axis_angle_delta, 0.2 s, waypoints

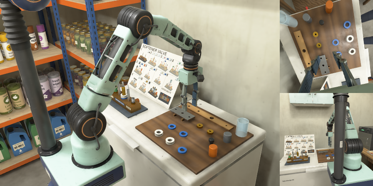R 557 36 144, -1 0 -100, -100 0 1, 54. Base. Camera -235 -722 784, 50 73 -46, 81 -59 -7

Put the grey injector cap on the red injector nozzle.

position: 1.4 -5.0 -1.0; rotation: -0.72 -0.69 0.06 0.3
base: 0.0 0.0 0.0
